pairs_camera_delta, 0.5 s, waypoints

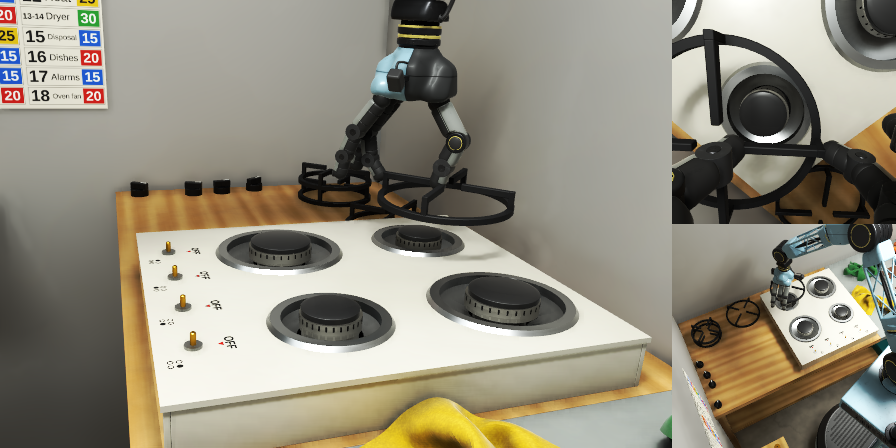R 105 -77 948, -5 95 31, -90 -18 41, 67, tips 0 -47 176, 30 95 176, 0 44 178, -30 95 176. Camera 365, 4 -95 -30

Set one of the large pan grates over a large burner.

position x=+31 y=+67 z=-157 rotation rx=-0.8 ry=+0.1 rz=-0.6 grip=-15 thumb thumb_x=+0 thumb_y=+30 thumb_z=-8 index index_x=+0 index_y=+0 index_z=+0 middle middle_x=+0 middle_y=-46 middle_z=-15 ring ring_x=+0 ring_y=+0 ring_z=+0
